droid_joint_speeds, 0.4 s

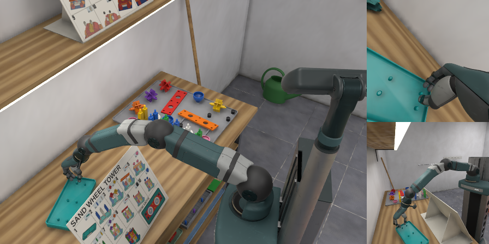R joints 10 70 56 25 0, 775 -109 55, -14 3 -99, 97 -17 -14, 21, tips 15 29 124, 21 65 126, 4 65 125. Torso joints 674. Base. Camera 114 839 1332, 16 -73 -66, -97 -24 3

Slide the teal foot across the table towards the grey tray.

[0.01, 0.13, -0.14, 0.04, -0.01, 0.78, 0.000, 0.000, 0.000, 0.000, 0.000, 0.000, 0.000, 0.000, 0.000, 0.000, 0.000, 0.000, 0.000]
